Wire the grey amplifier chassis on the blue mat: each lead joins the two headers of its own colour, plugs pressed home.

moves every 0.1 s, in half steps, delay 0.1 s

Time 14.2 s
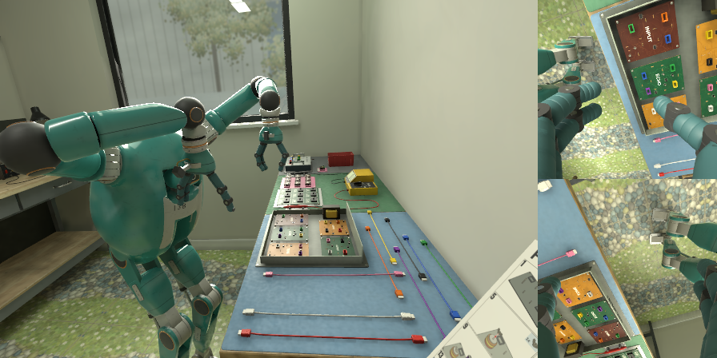C516 R459566432499599512409494542126t500425646i512574647m488574647e398515382 L505564513497600494588500453050t500534646i512467647m488467647e499494590

R507494484491508496500e500502500
R506496490495504498500e503508498
R502500496497502499500e502504499
R502500499499502498500
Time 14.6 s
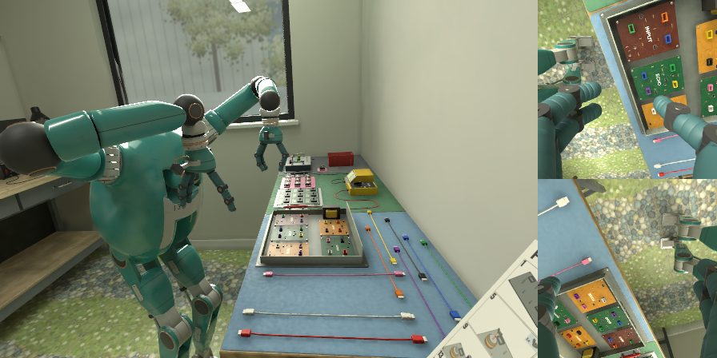C516 R460565429503600506412499547126t500425646i512574647m488574647e398515382 L505564513497600494588500453050t500534646i512467647m488467647e499494590

hold
hold
hold
B502500501
B509500507
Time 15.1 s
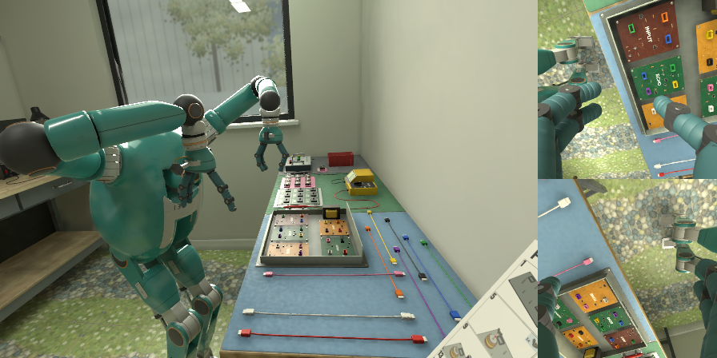C516 R460565429503600506412500547126t500425646i512574647m488574647e398515382 L505564513497600494588500453050t500534646i512467647m488467647e499493589

B521499517
B534499526
B546500534
B554500541
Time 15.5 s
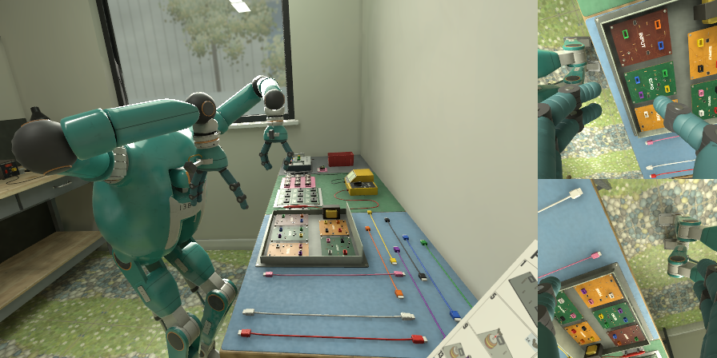C516 R471564428504600506410501543126t500425646i512574647m488574647e411515378 L511564514497600493590499457050t500534646i512467647m488467647e502493590

B559500546
B562500548
B563500549
B561500547
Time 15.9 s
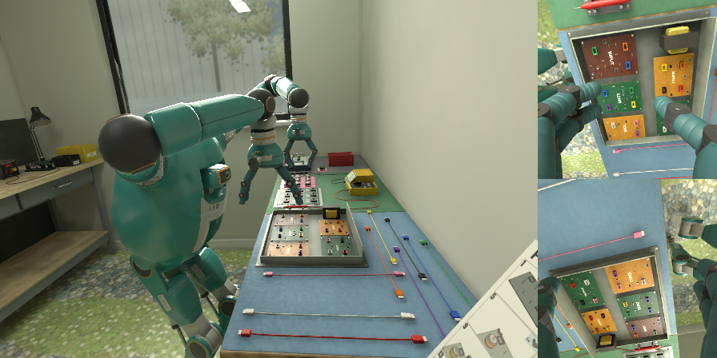C516 R505565428502600507405500531126t500425646i512574647m488574647e453515371 L534564519498600493595500469050t500534646i512467647m488467647e514493593

B557500544
B549500538
B540500531
B528500522
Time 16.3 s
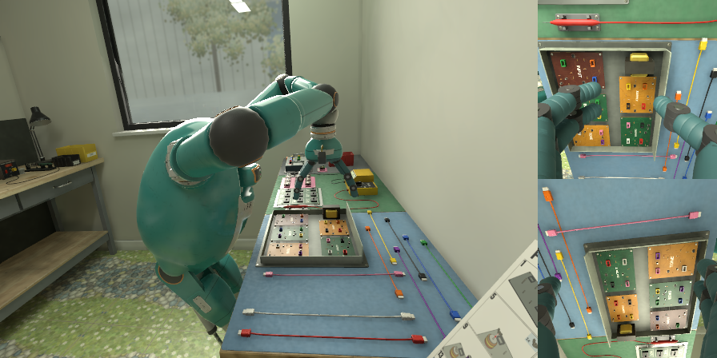C516 R540565432501600507402500518126t500425646i512574647m488574647e495515369 L556565526499600493598500483050t500534646i512467647m488467647e526493597

B516500513
hold
R493498499
hold
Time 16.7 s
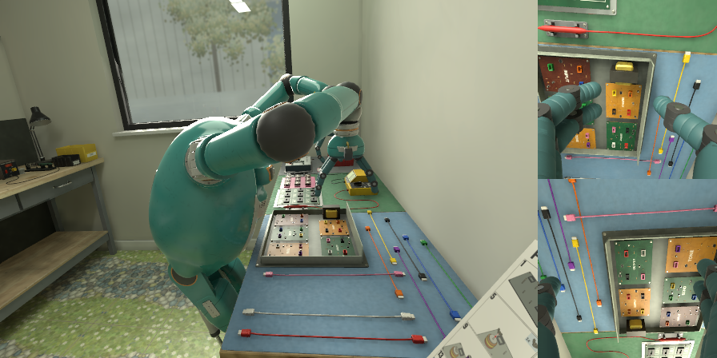C516 R551565435501600507401500513126t500425646i512574647m488574647e509515370 L562565530499600493599500487050t500534646i512467647m488467647e529493599

hold
hold
hold
hold
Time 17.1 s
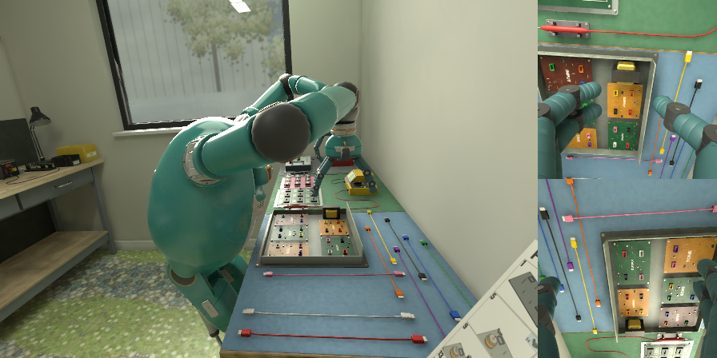C516 R550565435501600507401500513126t500425646i512574647m488574647e508515369 L562564530499600493599500487050t500534646i512467647m488467647e529493599

hold
hold
R508506491t500502500i500498500m500498500
R519512480t500511500i500489500m500489500
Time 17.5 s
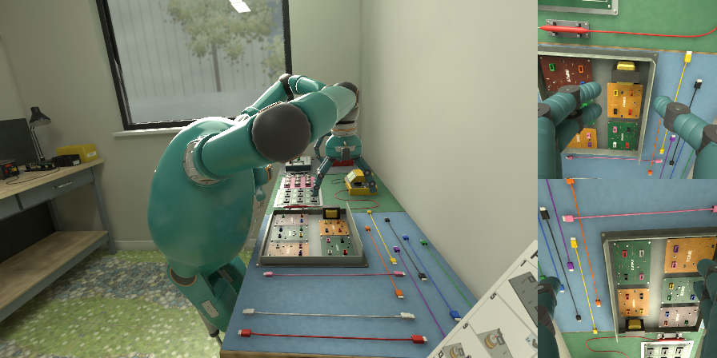C516 R550565435501600507401500513126t500425646i512574647m488574647e508515369 L562564530499600493599500487050t500534646i512467647m488467647e529493599

R524518473t500512500i500488500m500488500
R528520468t500511500i500489500m500489500
R533522465t500508499i500490499m500490499
R539524459t500506500i500489500m500489500
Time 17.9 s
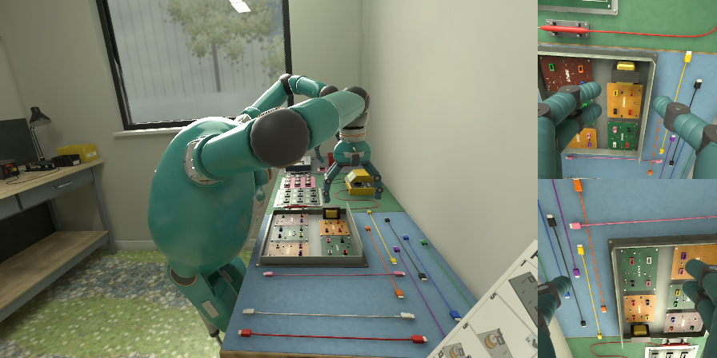C516 R554568430501600507401500513108t500437646i512562647m488562647e507517368 L562564530499600493599500487050t500534646i512467647m488467647e529493599

R542528453497500499500t500505500i500489500m500489500
R545532449t500506500i500488500m500488500
R548534447497502499500t500507500i500489500m500489500
R552534445497502499500t500508500i500489500m500489500
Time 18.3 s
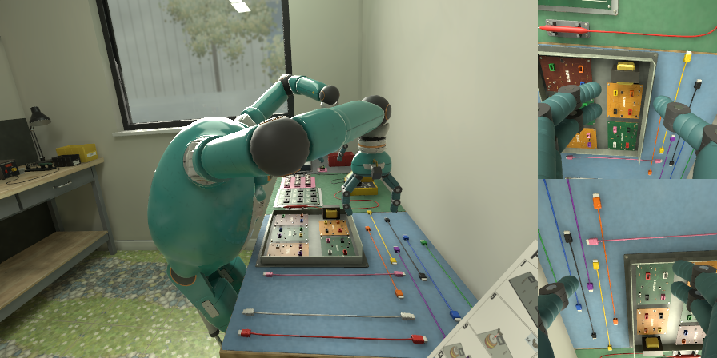C516 R563575420501600506401500513088t500444646i512549647m488549647e507521367 L562564530499600493599500487050t500534646i512467647m488467647e529493599

R552534445t500508500i500488500m500488500
R551536444497500499500t500509500i500488500m500488500
R549538445496502500500t500509500i500488500m500488500
R550540446t500509500i500488500m500488500
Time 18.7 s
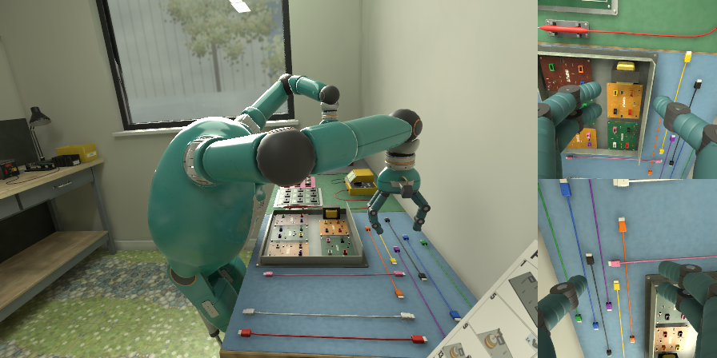C516 R574582407500600504401500514065t500453646i512536647m488536647e509525368 L562564530499600493599500487050t500534646i512467647m488467647e529493599

R549542449497500499500t500511500i500488500m500488500
R546546451497500499500t500512500i500489500m500489500e525516516
R542550453497502499500t500512500i500494500m500494500
R540550457497502499500t500513500i500496500m500496500
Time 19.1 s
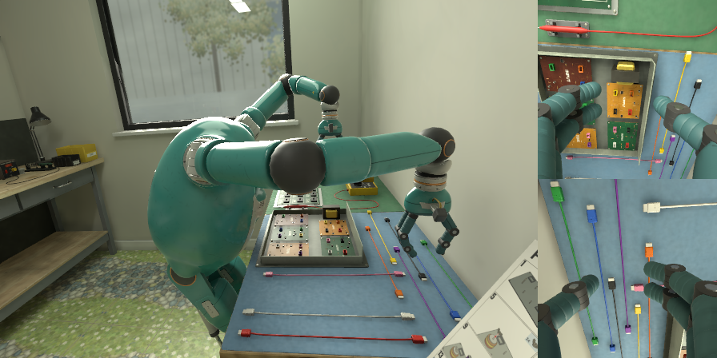C516 R585592395499600502401499514039t500465646i512522647m488522647e514529371 L562564530499600493599500487050t500534646i512467647m488467647e529493599

R532554463497500499500t500507500
R529552470497500499500t500509497i500492497m500492497
R523548476t500504500i500499500m500499500
R519542480t500507498i500496499m500495499
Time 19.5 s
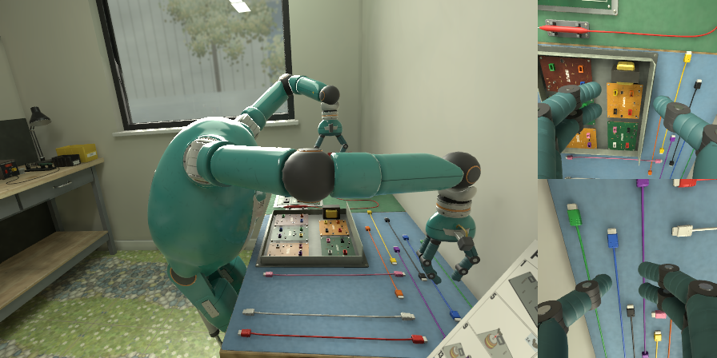C516 R592603387499600501401499515023t500477645i512517646m488517646e520535375 L562564530499600493599500487050t500534646i512467647m488467647e529493599

R515536482t500513496i500492497m500492497
R514532488t500500501i500502501m500502501
R508526491t500497502m500505501
R506520494
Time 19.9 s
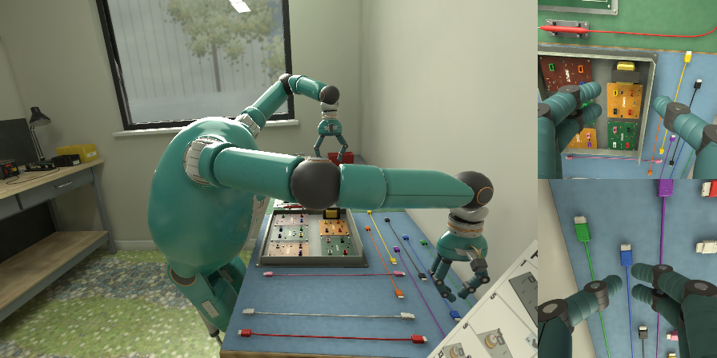C516 R596611383499600500401499515007t500487643i512511644m488511644e523540377 L562564530499600493599500487050t500534646i512467647m488467647e529493599

R504510495
hold
Ri500501500
hold
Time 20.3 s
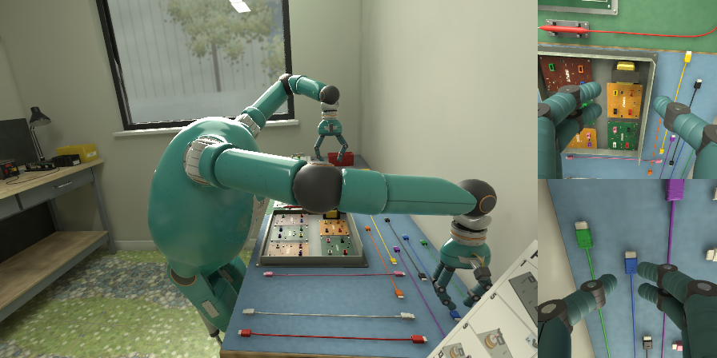C516 R596614382500600500401500515019t500481646i512517647m488518646e523542378 L562564530499600493599500487050t500534646i512467647m488467647e529493599

hold
R496508498
R493518495
R493526495
R496526498
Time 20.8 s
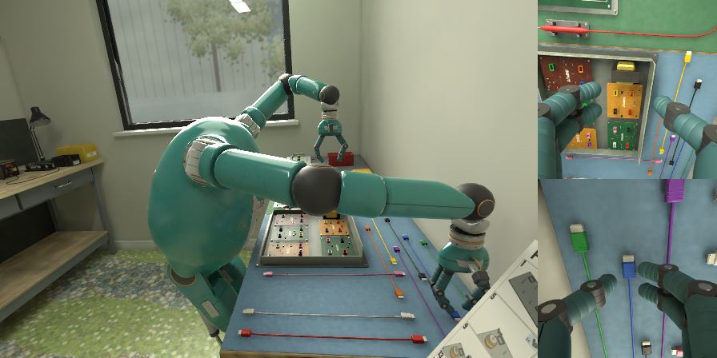C516 R595617381500600500401500515020t500481646i512518647m488518646e523543378 L562564530499600493599500487050t500534646i512467647m488467647e529493599

R500522500
R500516500
hold
hold
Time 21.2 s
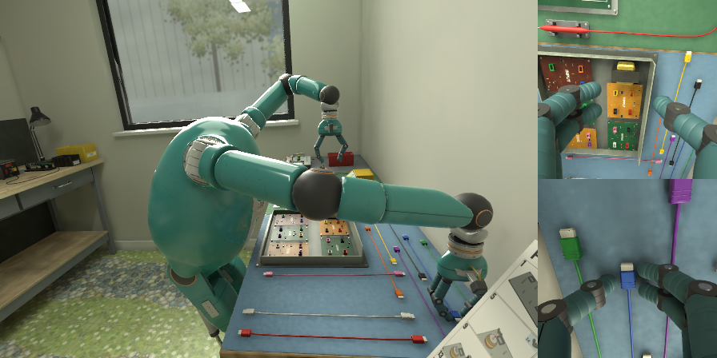C516 R595621381500600500401500515020t500481646i512518647m488518646e523545378 L562564530499600493599500487050t500534646i512467647m488467647e529493599

Rt500505500i500495500m500495500
hold
Rt500506500
Rt500506500i500494500m500495500
Rt500501500i500494500m500500499
